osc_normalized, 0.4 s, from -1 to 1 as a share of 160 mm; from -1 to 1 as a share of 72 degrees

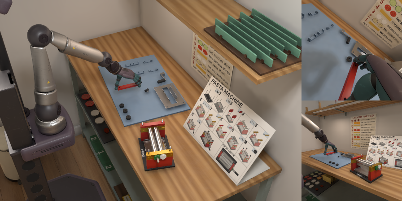R 501 95 91, 0 0 -100, 100 -9 0, 96, tips 15 -16 121, 22 112 121, 4 111 123, -12 105 122, -28 103 103. Base. Camera -47 -1334 1290, 33 68 -65, 90 -44 -1

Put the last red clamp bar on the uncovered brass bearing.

[-0.080, -0.572, 0.214, -0.004, 0.003, -0.028, -1.00, 0.000, 0.000, 0.000, 0.000, 0.000, 0.000, 0.000, 0.000, 0.000, 0.000, 0.000, 0.000, 0.000, 0.000, 0.000, 0.000, 0.000, 0.000]
